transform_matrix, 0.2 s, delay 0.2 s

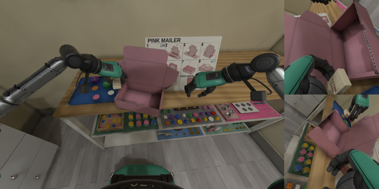R 434 -247 107, 20 -5 -98, 25 97 0, 31, tips 15 24 124, 24 70 126, 7 70 126, -10 40 66, -22 39 60. L 512 130 119, 44 10 -89, -21 98 0, 35, tips 15 -20 124, 24 -70 125, 7 -71 125, -10 -43 56, -22 -42 51. Base. Head 0 41. Camera 139 0 441, 66 0 -75, 0 -100 0
right matrix: -0.948 0.246 0.201 0.434 0.240 0.969 -0.052 -0.247 -0.208 -0.001 -0.978 0.107; gripper: 0.031; thumb: 0.015 0.024 0.124; index: 0.024 0.070 0.126; middle: 0.007 0.070 0.126; ring: -0.010 0.040 0.066; little: -0.022 0.039 0.060
left matrix: -0.874 -0.214 0.436 0.512 -0.191 0.977 0.098 0.130 -0.447 0.003 -0.894 0.119; gripper: 0.035; thumb: 0.015 -0.020 0.124; index: 0.024 -0.070 0.125; middle: 0.007 -0.071 0.125; ring: -0.010 -0.043 0.056; little: -0.022 -0.042 0.051
base: 0.000 0.000 0.000
head: 0.001 0.719

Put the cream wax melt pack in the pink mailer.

right matrix: -0.948 0.246 0.202 0.434 0.240 0.969 -0.051 -0.247 -0.208 0.000 -0.978 0.107; index: 0.024 0.071 0.126; little: -0.021 0.039 0.060
left matrix: -0.873 0.214 0.438 0.504 0.194 0.977 -0.090 0.058 -0.447 0.007 -0.895 0.101; gripper: 0.020; thumb: 0.016 -0.037 0.120; index: 0.023 -0.063 0.123; middle: 0.006 -0.062 0.122; ring: -0.011 -0.042 0.056; little: -0.021 -0.041 0.052
head: -0.002 0.719
